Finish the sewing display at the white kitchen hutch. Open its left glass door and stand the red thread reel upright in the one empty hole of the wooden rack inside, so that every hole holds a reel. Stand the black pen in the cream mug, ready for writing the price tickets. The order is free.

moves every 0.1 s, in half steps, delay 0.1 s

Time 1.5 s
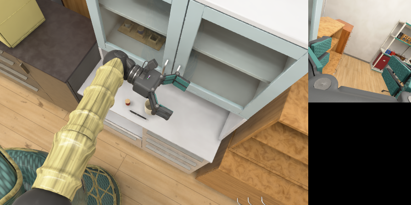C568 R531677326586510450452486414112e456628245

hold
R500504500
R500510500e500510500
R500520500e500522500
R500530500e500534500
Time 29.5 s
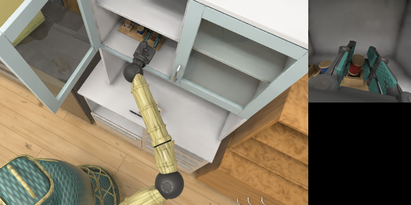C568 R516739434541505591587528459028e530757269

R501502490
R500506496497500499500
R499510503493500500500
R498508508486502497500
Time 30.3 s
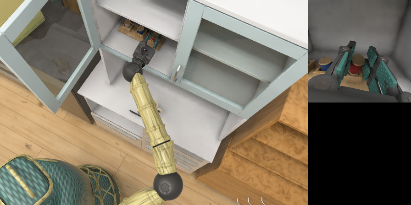C568 R516739433542507591587526458028e529753268

hold
hold
hold
R499494503
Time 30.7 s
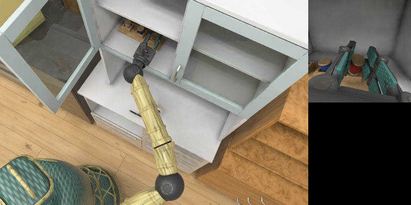C568 R516739433542506591587527458028e530755268

R499488505
R496488509501498502500
R496492509504498502500
R499496505
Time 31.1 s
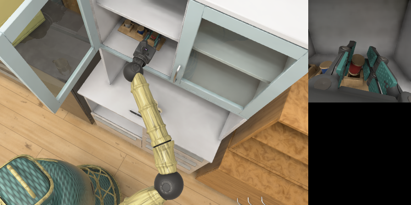C568 R516737434541507591587528459028e529755269

hold
hold
hold
R499504498
R497508495500502500500
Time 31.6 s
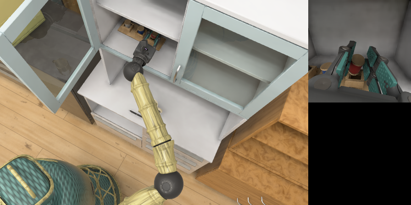C568 R516737435541506591587528459028e529755270

R499506491
R501502490
R503502489
R501504495499500498500
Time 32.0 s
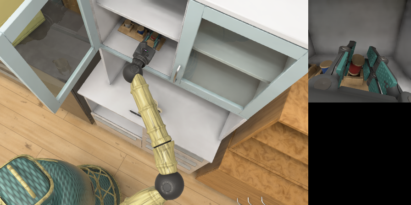C568 R516738433542506591586528458028e530756268

R500508500496500498500
R499508505489500497500
R498504508481500495500
R497504511475500494500
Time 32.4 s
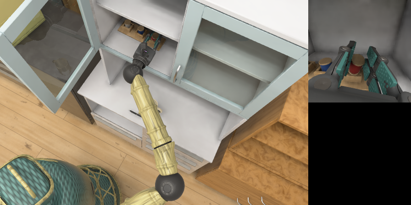C568 R516739433542508591587526458028e530754268

R497506511475500494500
R497506511478500494500
R497508511478500494500
R502502496507500503500
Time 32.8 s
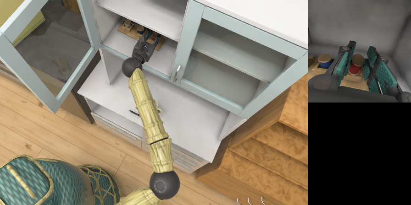C568 R515739435542520588588514455028e524745270

R503502493
hold
R503500501
hold
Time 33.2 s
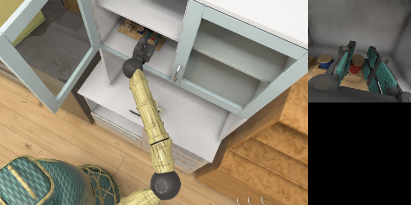C568 R516739434542518589588518456028e525746269

hold
R502500499504500500500
R503500501513500502500
R502502503517500506500
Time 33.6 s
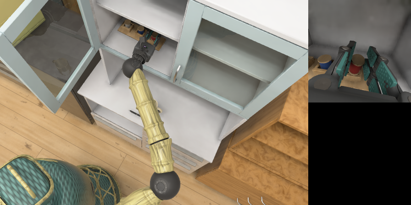C568 R516739434542517589588517455028e525746269

R503506505517500506500
R502508503515500502500
R501506502510500501500
R500506500
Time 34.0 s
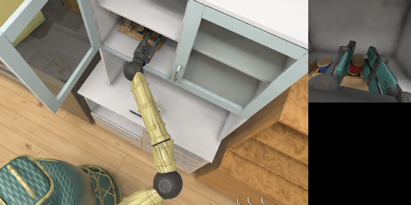C568 R516740435542508591587526458028e528754270

hold
hold
hold
hold
R500500496
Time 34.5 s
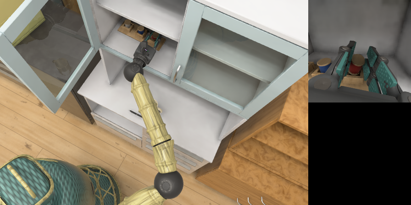C568 R516741435542507591587527458028e529755270

R502500492
R503500489
R501504495498500501500
R500506500495500499500
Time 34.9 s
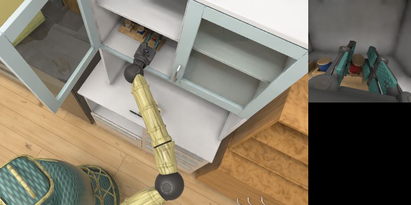C568 R517741434541507591587527458028e530755268

R499506505486500497500
R498502508480500493500
R496500509477500493500
R496500509475500494500
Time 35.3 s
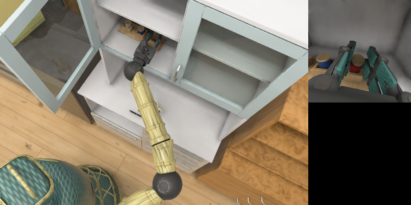C568 R516742435542515590588519456028e527751269

R497500511476502495500
R497500511478502494500
R496502509480500493500
R496502509480500493500
